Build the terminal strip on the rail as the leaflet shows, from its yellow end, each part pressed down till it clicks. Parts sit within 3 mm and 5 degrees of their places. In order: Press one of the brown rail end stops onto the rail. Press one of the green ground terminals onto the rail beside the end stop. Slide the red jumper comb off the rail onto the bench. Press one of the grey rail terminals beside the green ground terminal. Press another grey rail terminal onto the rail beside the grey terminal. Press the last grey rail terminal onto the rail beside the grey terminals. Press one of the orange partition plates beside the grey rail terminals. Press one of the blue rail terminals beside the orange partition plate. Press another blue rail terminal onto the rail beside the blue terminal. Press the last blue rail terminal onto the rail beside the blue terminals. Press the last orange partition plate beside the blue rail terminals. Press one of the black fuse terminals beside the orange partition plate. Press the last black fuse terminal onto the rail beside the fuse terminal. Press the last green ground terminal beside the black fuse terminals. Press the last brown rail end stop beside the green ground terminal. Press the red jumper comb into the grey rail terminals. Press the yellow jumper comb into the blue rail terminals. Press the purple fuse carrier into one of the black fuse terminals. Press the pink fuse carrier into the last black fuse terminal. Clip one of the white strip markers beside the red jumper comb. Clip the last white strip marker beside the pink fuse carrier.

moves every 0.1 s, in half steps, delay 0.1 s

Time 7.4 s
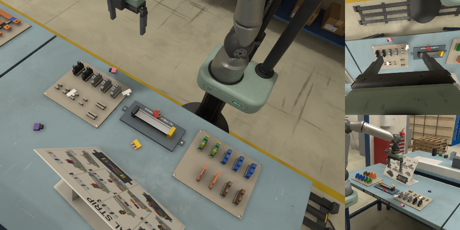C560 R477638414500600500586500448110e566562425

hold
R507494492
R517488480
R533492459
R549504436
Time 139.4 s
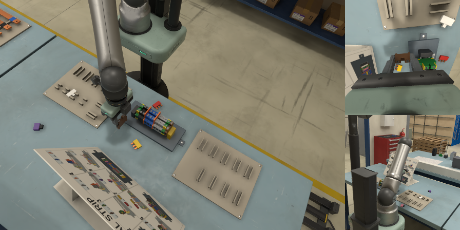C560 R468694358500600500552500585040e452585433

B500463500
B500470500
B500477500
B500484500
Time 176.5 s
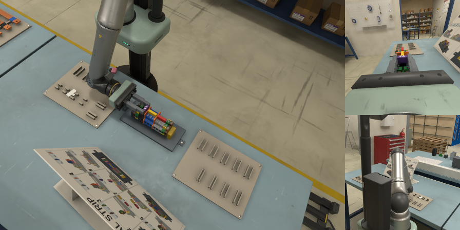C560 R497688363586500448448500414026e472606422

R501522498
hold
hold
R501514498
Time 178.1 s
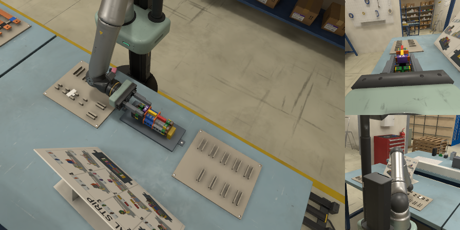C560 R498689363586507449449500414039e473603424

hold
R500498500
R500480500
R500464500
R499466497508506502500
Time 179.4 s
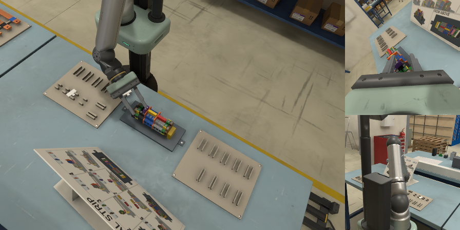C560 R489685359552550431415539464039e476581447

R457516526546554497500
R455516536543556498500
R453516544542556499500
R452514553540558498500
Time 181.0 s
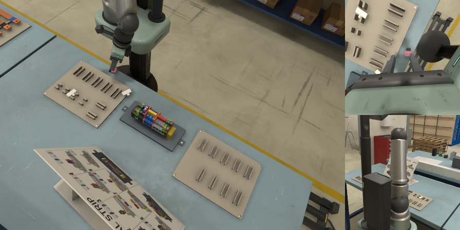C560 R457699424467594501509502600039e466567470

R497542512
R499530502
hold
hold
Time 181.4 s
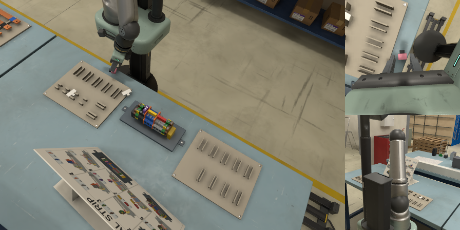C560 R457705426466594504511500599039e468569464

R501500498
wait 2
R501514498500502500500
R501526498
R501528498
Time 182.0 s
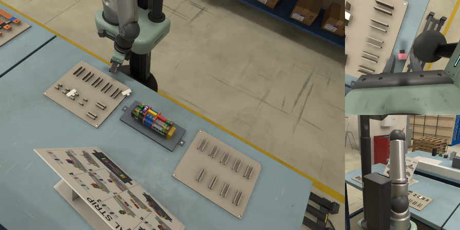C560 R457707426466594504511500599039e469571461

R500524500
R500518500e515510486
R500510500
hold
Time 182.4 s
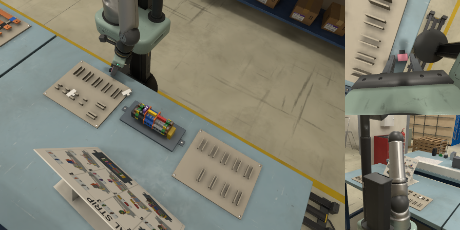C560 R457712426466594504511500599039e472573458

hold
R500500500500500500460
hold
hold
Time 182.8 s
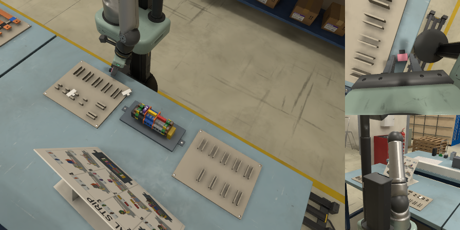C560 R457712426466594504511500599026e472573458

hold
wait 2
R500480500
R502462497498500499500
R510456478489500496500
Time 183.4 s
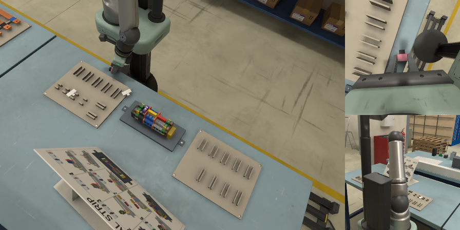C560 R457708425466594503511501599026e470571462

R520458458480500491500
R527464451469504482500
R529472447460510474500
R530476446456514465500
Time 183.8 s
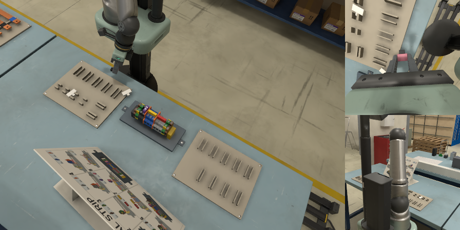C560 R463700415478596483517521596026e466566471

R533476445456516456500
R534474443458518450500
R535472441462518447500
R536470440465518445500e478502487
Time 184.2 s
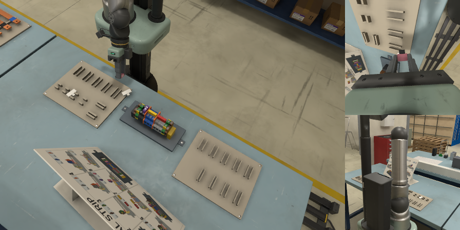C560 R470694402507589454540540583026e462565476

R537468438470516441500e480508472
R541468438477510437500
R542468437480506435500
R543468435486500434500
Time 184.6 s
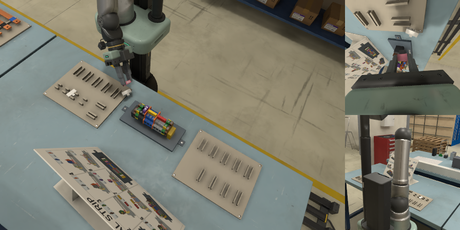C560 R479687389538567437564530571026e457567467

R543468435491492432500
R543470435498480436500
R544474438500472444500
R540486440501472463500e480552423
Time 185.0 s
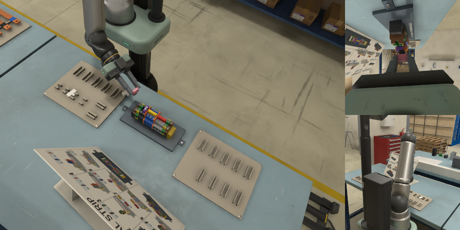C560 R488680374571540442562503578026e449577450

R536500442497476485500
R526518460498484496500
R509530480499492502500
R504522493
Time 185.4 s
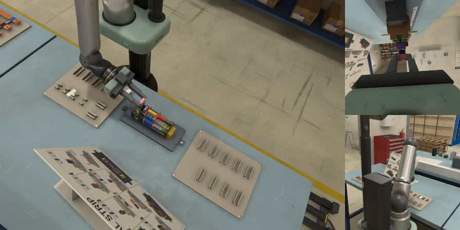C560 R493683366581534452552500586026e449585439

R501508498
hold
hold
hold
R503508499
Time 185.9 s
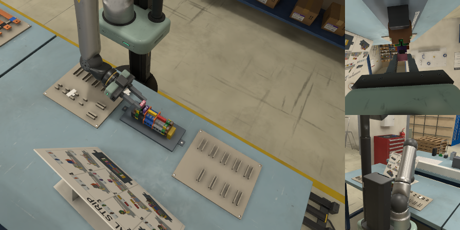C560 R493684365580535452551500586026e449585439

R504518498
R503520499
R502516501
R500514500
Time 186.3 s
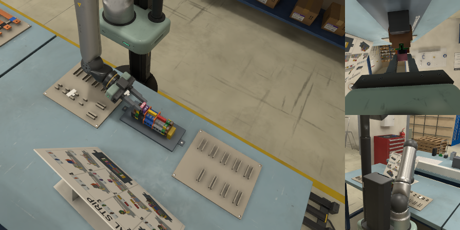C560 R494687365581534452551500586026e448588436

R500514500
R500516500
R500520500
R500524500
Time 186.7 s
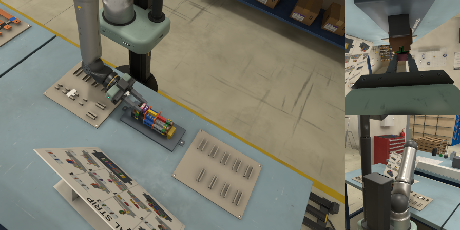C560 R494689365581533451551500586026e448589434

R500522500
hold
hold
R500512500
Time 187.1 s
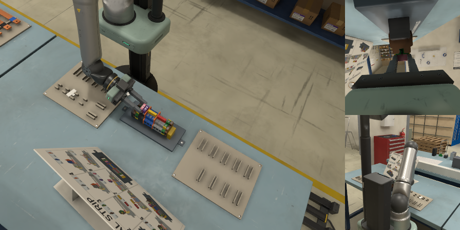C560 R494690365581532451551500586026e448590434

R500502500
hold
R500500500
hold
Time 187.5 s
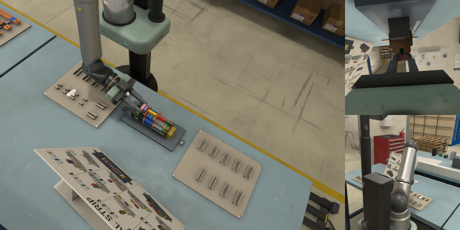C560 R494690365581534452551500586026e448589435

hold
R500500500500500500512
hold
hold
hold
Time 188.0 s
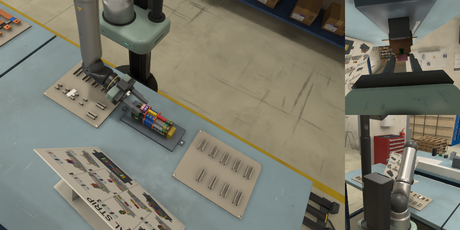C560 R494690365581534452551500586038e448589435

R500490500
R499472502
R484462504497504501500
R457468510498512503500
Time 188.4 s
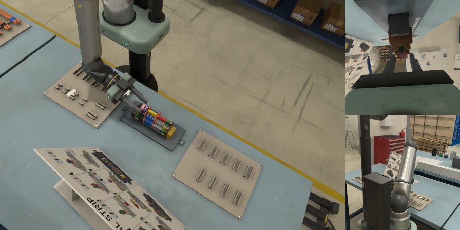C560 R494686365580534451552500586038e448585438

R440482511496518514500
R438496510489524531500
R440506507484528546517
R439508508486530559500
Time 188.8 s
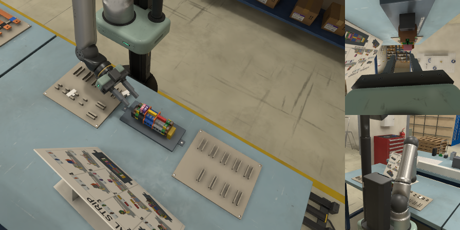C560 R481683368565543437563515576038e450577449

R434510510492528565500
R429512514499524569500
R422516519510522569500
R418516526521520566500
